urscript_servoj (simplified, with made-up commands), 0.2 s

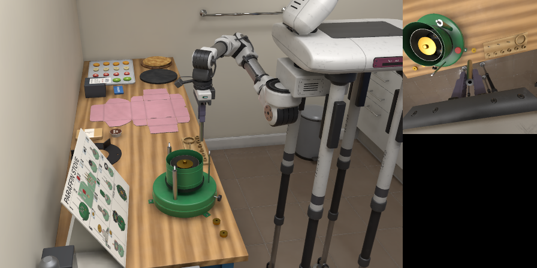R joints 79 113 -61 131 -54 95 -120, 538 -21 1047, 0 -1 -100, 0 -100 1, 15. Torso joints 582. Base. Camera 802 1393 1768, -16 -86 -48, -98 18 1
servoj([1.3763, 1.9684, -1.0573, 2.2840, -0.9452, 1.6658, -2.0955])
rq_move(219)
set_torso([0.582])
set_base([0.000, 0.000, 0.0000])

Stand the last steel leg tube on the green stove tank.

servoj([1.2162, 2.0011, -1.0112, 2.2418, -0.8919, 1.6920, -1.9455])
rq_move(255)
